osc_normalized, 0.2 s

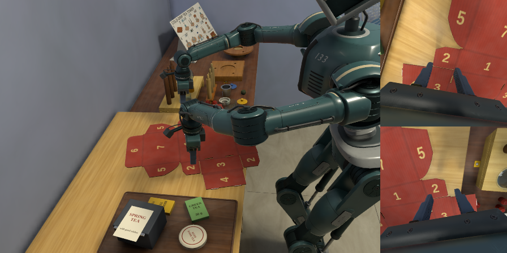R 596 -283 82, 9 10 -99, 14 -99 -9, 51. L 536 64 73, 9 -8 -99, 15 -98 9, 50. Base. Camera 404 1023 878, 11 -81 -57, -99 -6 -10

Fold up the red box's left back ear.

[-0.004, 0.001, -0.008, 0.000, 0.000, 0.000, 0.08, 0.002, 0.001, -0.008, 0.000, 0.000, 0.000, 0.10, 0.000, 0.000, 0.000]
